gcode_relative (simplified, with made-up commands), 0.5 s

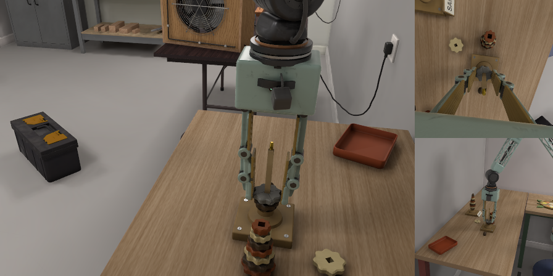R 668 331 912, 0 0 -100, -100 0 0, 49. Base. Camera 690 -229 1323, -20 85 -49, 97 23 0

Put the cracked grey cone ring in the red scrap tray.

G91 G1 X0.6 Y0.2 Z81.6 A0.0 B0.0 C0.0 S46.8
